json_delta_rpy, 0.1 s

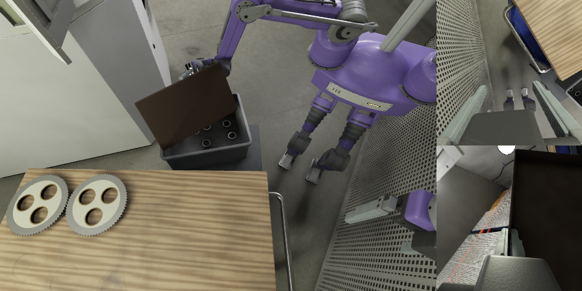R 345 -596 830, 82 29 50, 27 58 -77, 4. L 591 51 1011, 0 0 -100, 0 -100 0, 80. Camera 753 -148 1402, -37 -28 -89, -53 84 -5

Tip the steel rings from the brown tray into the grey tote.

{"right": {"grip": 0.00}}
